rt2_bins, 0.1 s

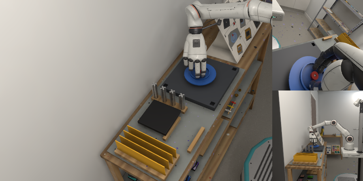R 629 68 88, 0 1 -100, -47 88 1, 35, tips 21 39 177, 34 94 178, 9 95 178, -14 57 94, -30 55 85. Base. Camera 158 1031 1159, 47 -48 -74, -81 -57 -15

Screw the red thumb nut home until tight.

0 128 128 128 128 128 128 190 128 128 128 128 128 128 128 128 128 128 128 128 128 128 128 128 128 128
